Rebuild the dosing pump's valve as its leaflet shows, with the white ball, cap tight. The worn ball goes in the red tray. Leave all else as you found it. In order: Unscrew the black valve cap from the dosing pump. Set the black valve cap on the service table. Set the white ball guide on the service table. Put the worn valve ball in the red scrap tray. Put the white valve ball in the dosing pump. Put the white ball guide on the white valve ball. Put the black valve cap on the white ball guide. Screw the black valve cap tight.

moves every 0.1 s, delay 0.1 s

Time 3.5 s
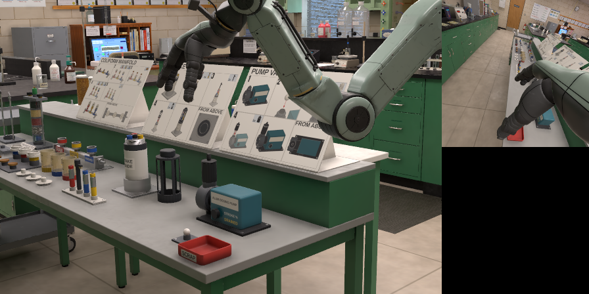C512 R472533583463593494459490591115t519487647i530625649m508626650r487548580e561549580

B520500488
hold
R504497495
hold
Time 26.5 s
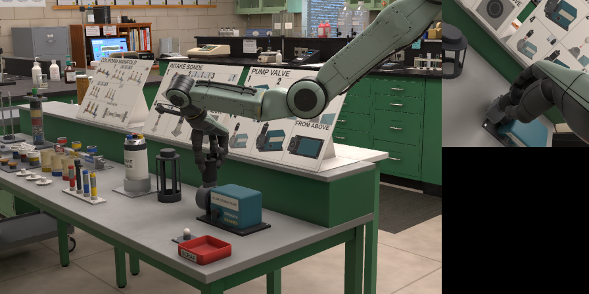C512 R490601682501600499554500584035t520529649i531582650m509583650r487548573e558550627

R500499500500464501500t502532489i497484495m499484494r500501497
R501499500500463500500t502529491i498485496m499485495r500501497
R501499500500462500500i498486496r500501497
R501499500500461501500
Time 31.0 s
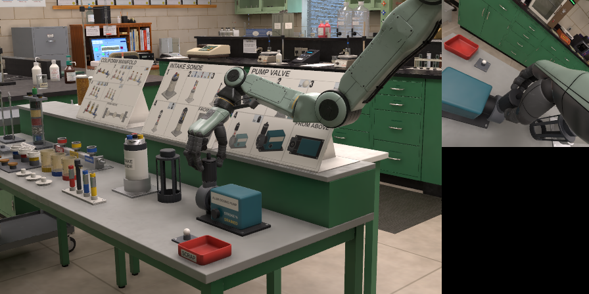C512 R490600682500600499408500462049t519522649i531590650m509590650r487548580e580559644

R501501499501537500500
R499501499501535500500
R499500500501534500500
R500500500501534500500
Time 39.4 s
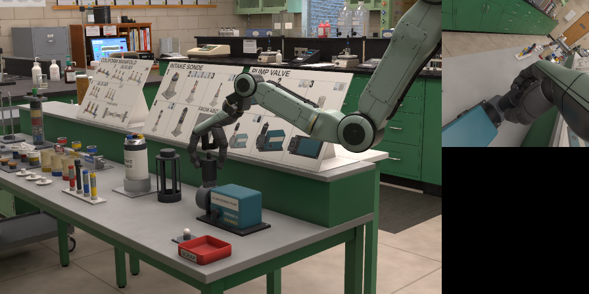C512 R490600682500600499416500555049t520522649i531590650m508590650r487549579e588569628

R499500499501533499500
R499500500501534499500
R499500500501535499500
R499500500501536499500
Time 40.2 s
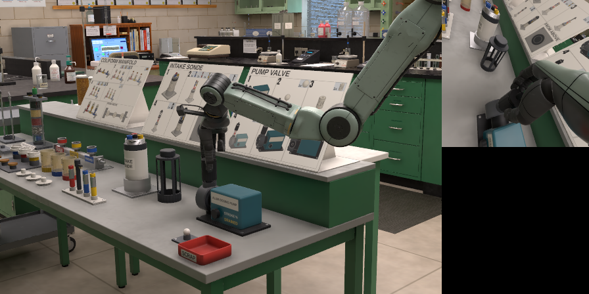C512 R490600682499600499511501599049t520522649i531590650m508590650r487549579e571561624

R499499500500538498500
R500499499500537499500
R500499500500533499500
R500499500500528498500
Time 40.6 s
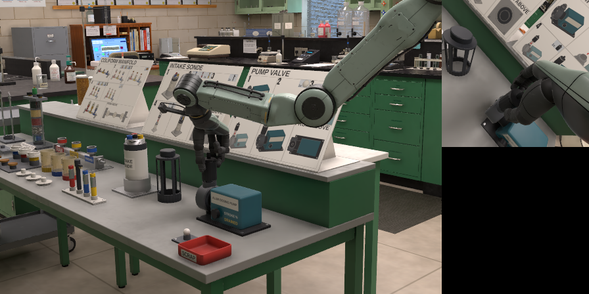C512 R490600682499600500562500579049t520522649i531590650m508590650r487549579e556548628

R500499500500525499500
R500500500499524500500t500501500i499499500m500499500
R500499500499519500500t500504500i499495500m500495500
R500498500499513500500t500508500i500492500m500492500
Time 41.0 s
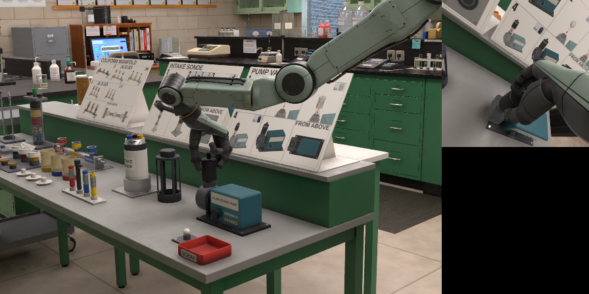C512 R490600682500600500585500552047t520523649i531588650m508589650r487549579e546534633

R501499500500507499500t500510500i500495500m500495500
Rt499500500
R500500500500496500500t501510498i499496499m500495498r500500499
R501500500499491500500t502524493i499488497m499488495r500500497
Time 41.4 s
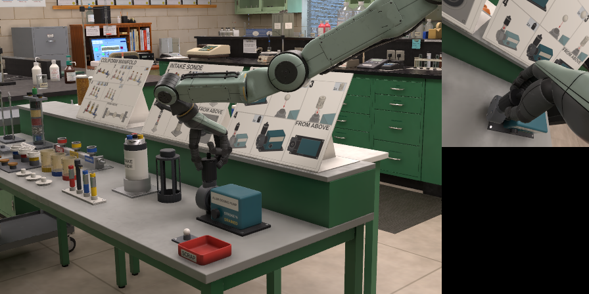C512 R490600682501600500588499547040t519526649i531585650m508585650r487549579e544530634

R500500500499485500500t504538487i498481495m499482493r500500496
R500499500500478500500t503538486
R501499500501474500500t503538486i498480494m500481493r500500497
R501499500501473501500t503538487r500500497
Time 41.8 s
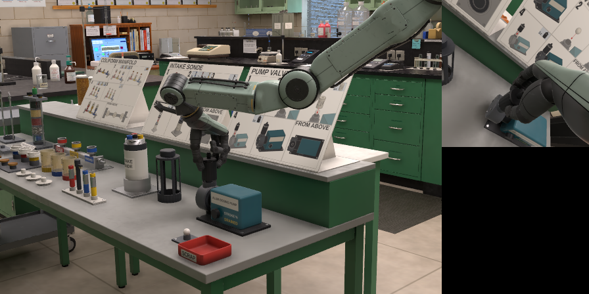C512 R490600682501600500568500573036t520529648i531583650m508584649r487549575e553544629

R501499500500470501500r500500497
R501499501500466500500t503537487r500501497
R500499500500464500500t502534488i497482495m499483494r500501497
R500499500500463500500t502533489i497483495r500501497
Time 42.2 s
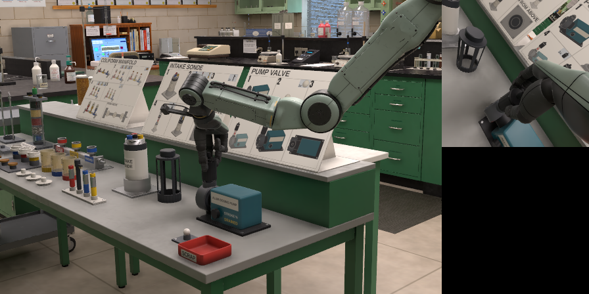C512 R490600682501600499524500597036t520529649i531583650m509584650r487549571e567557624

R500499501500462501500t502532490i497484496m499484495r500501497
R501499500500462501500
R501499500500463501500
R500499501500464501500t502531491r500501499
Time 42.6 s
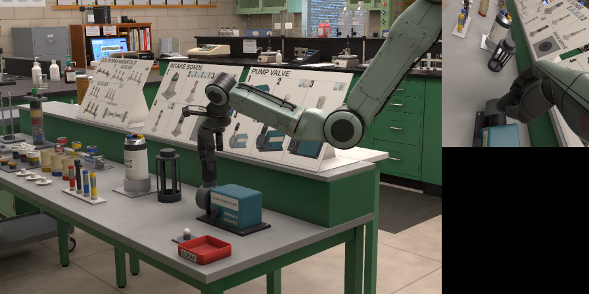C512 R490600682501600500467500594036t520528649i531583650m508584650r487550568e580566623

R500499501500465501500t502530491m499485495
R500499500500466501500i498485496
R500499500499467501500t502530491m499486495
R500499501499467500500
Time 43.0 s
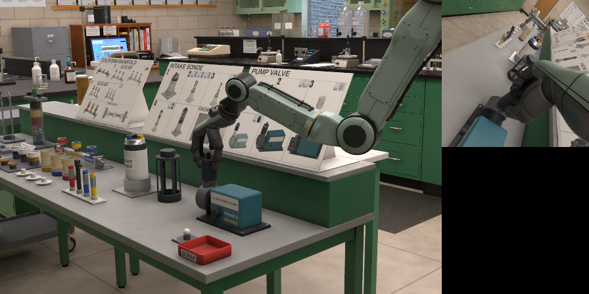C512 R490600682501600501428500569036t520528649i530583650m508583650r487551567e586569625

R500499501499466500500
R500499501499466501500t501531491i499484496m500485495
R500499501499466501500
R500499501499466500500
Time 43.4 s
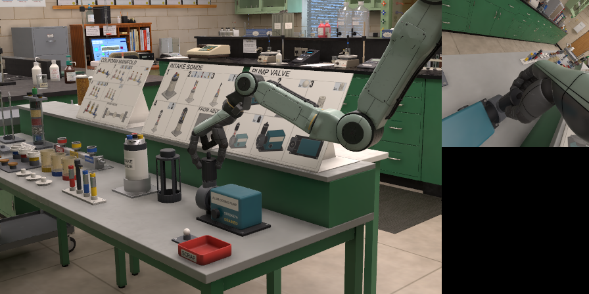C512 R490600682500600501402500518036t520528649i531583650m508583650r487551567e588567633

R499499500499465500500
R500499500498463500500
R500499501498463499500
R500500501499463499500t501530491i498486496m500486495
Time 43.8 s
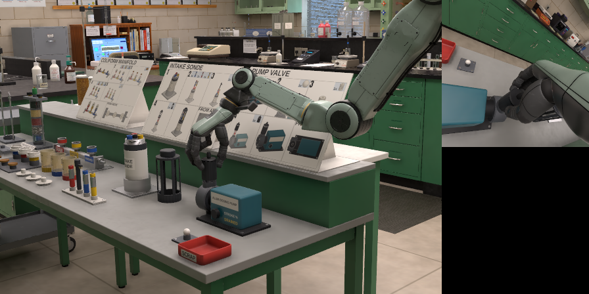C512 R490600682500600501405500470036t520528649i531582650m508583650r487551567e583562640

R500499500499464500500
R500499500499468500500
R500499500499471499500
R500499500499475499500
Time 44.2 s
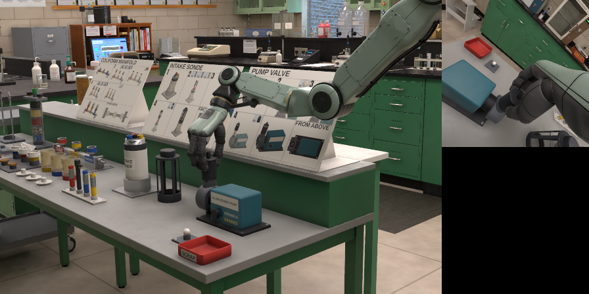C512 R490600682499600501437500423036t519528649i531582650m509584650r487551567e571548653

R500499500499479499500
R500498499499481499500
R500497499500484499500t504530491m499485495
R500498500500487499500
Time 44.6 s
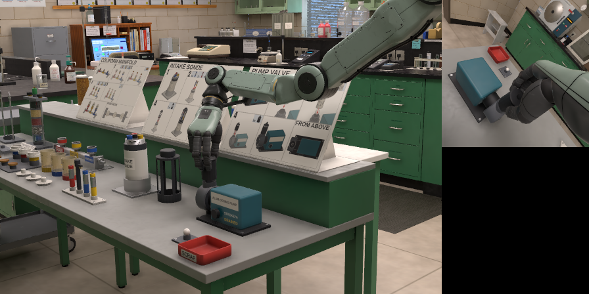C512 R490600682500600500460500408036t518528649i531582650m509584650r487551567e564539657

R500499500500490500500
R500498500500493500500
R500499500500495500500
R500499500
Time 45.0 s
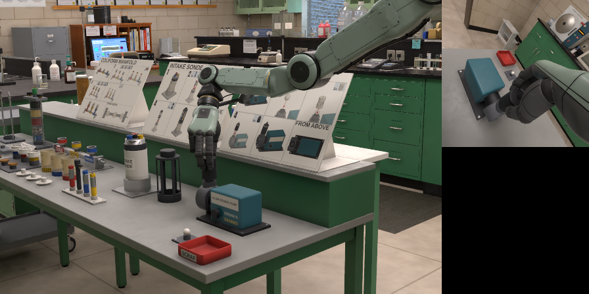C512 R490599682500600500474500403036t519528649i531582650m509584650r487551567e559531659

hold
hold
hold
R500494500500503500500
R500488500500506500500
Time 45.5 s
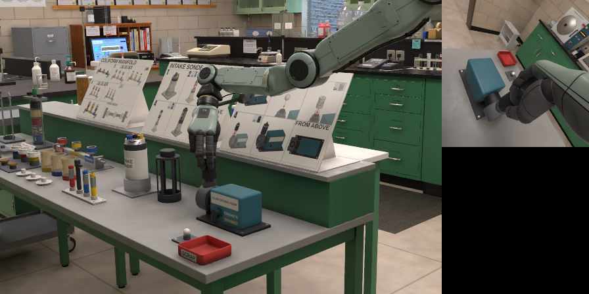C512 R490599682500600500474500404036t519528649i531582650m509584650r487551567e559531659

R500482500500509500500
R500477500500511500500
R501470500500514500500
R500466500500518499500
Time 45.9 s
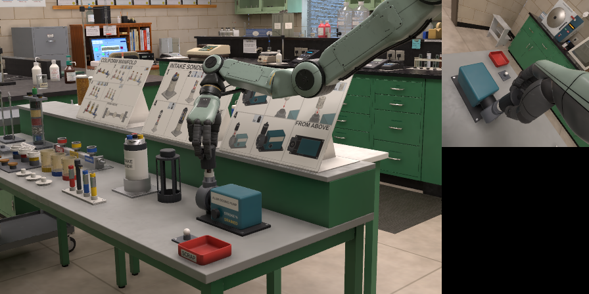C512 R490590682500600500459500409035t520528649i531582650m508584650r487551567e563537657

R496473501499519500500
R492485501499519500500
R488496502500519500500
R485504502500519500500
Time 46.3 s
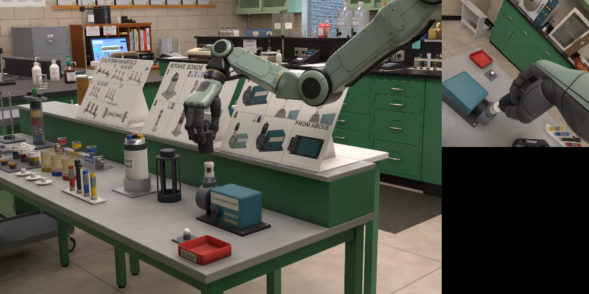C512 R487580682500600500432500427035t520528649i531582650m508584650r487551567e567543655

R484506503500519500500
R484506503500519500500t504530491
R485506503500519500500
R485506502501519501500
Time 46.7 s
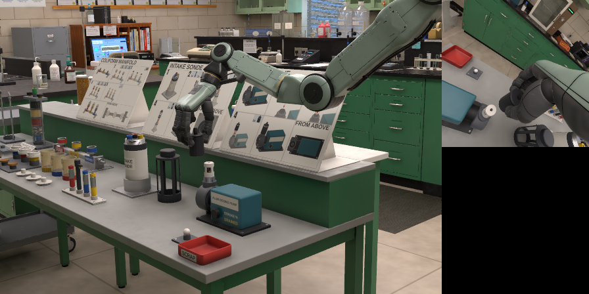C512 R480582683501600499415500447035t520528649i531582650m508584650r487551567e568545653

R484506502501519501500
R484507503501519501500
R484507503501519501500
R484507502501519500500
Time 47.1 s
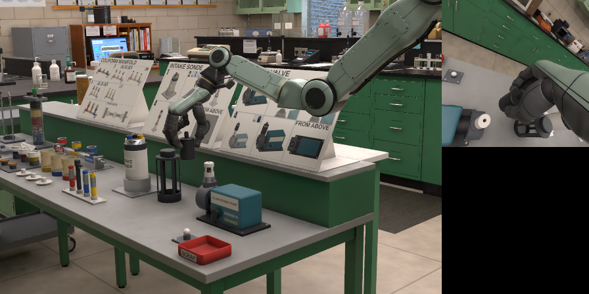C512 R472586685500600499403500477035t521528649i531582650m508584650r487551567e568549648

R485506503501519500500
R485506503501519501500
R484506502501519501500
R484507502501519500500
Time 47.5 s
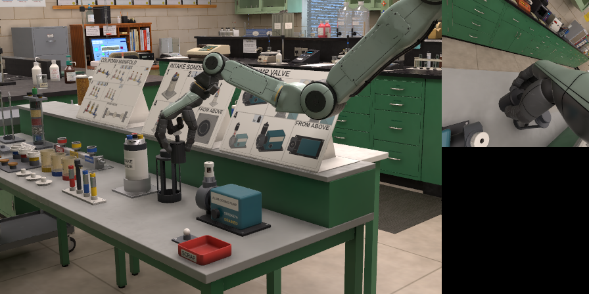C512 R466588686500600500400500507035t521528649i531582650m508584650r487551567e566550644

R484507502501519500500
R484508503501519500500
R484516503501518501500
R486527502501516501500
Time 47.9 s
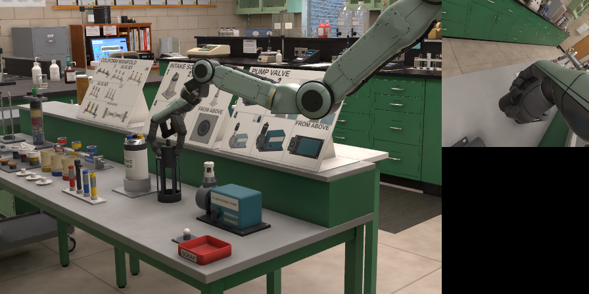C512 R458593687500600499406500535035t521528649i531582650m508584650r487551567e563548640

R490540501501510500500
R494549501501504500500
R497550501
R498547500
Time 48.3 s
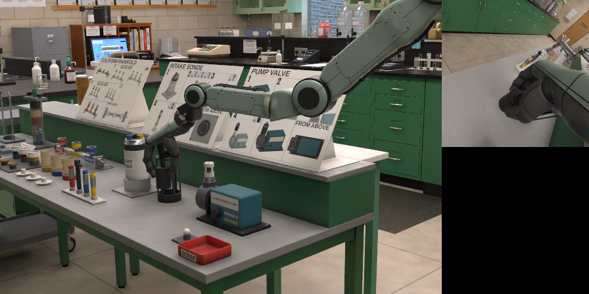C512 R455613688501600499410501544035t521528649i531582650m508584650r487551567e560546640

R498537500
R499528500
R499520500
R500515500
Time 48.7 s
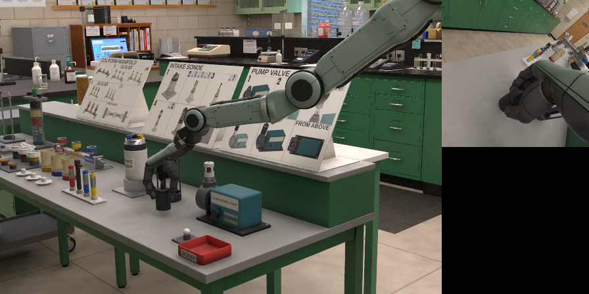C512 R454626688501600500410501544035t521528649i531582650m508584650r487551567e555540642

R500507500
R501502500
hold
hold
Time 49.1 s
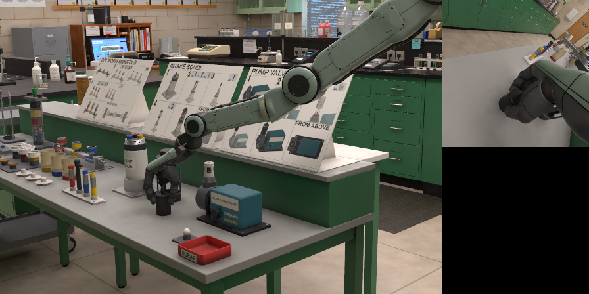C512 R454628688500600500410500544035t521528649i531582650m508583650r487551567e554539642

Rt501525493i498489497m499488495
Rt500510498i499496499m500495498
Rt500499500i500501500m501500500
R500500500m500501500
Ri500501500m500501500
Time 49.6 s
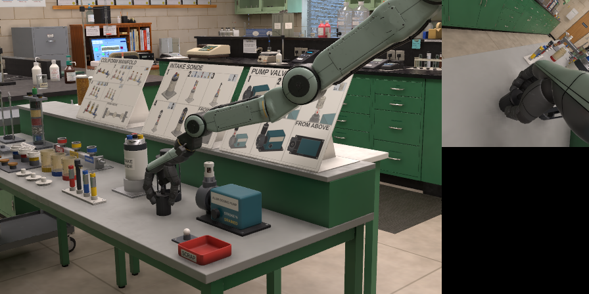C512 R454628688500600500410500544038t521526649i531583650m509584650r487551567e554539642

Rt500500499i500501500m500501500
Rt500498500i500503500m500503500
Rt500494500i500507500m500506500r500499503
Rt499494500m500506500r500499506
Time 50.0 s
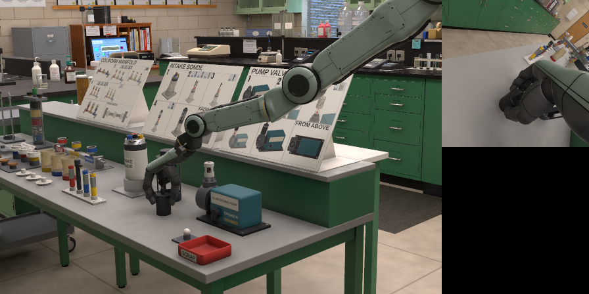C512 R454628688500600500410500544041t521525648i531584650m509586650r487551567e554539642

Rt499497500m500503500r500499506
R500499500t499500500r500499507
R500490500i499500500r500499506
R500479500r500499505
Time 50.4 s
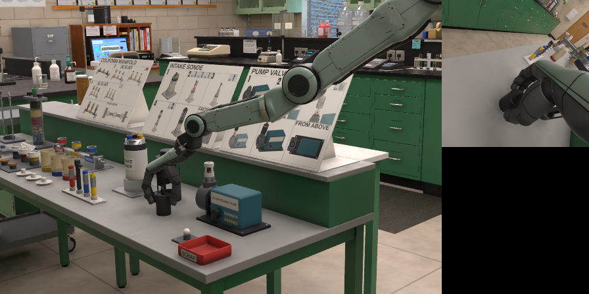C512 R454628688500600500410500544051t520521649i531591650m509591650r487550575e556541641

R501469500r500499503
R501461500
R500457500
R500456500
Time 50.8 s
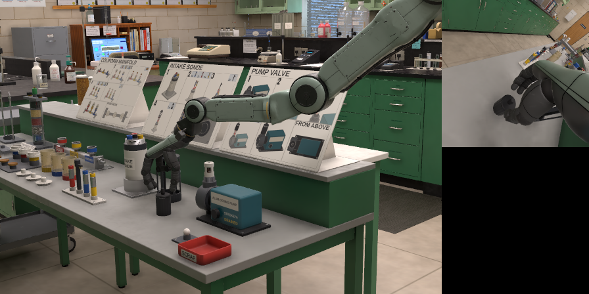C512 R455613688500600500410499544051t520521649i530591650m509591650r487548579e560546639

R500456500
R501456500
R510463498
R523473496499501499500
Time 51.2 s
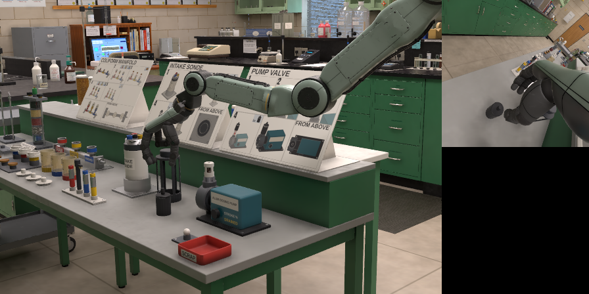C512 R455593688499600501410499544051t520521649i530591650m509591650r487548580e561548639

R535484494499502499500t500503500i500498500m500497500
R543492493500502499500i500499500m500498500
R548498492500503499500t500501500i501500500m500499500
R549500492499503499500t500502500i500498500m500497500
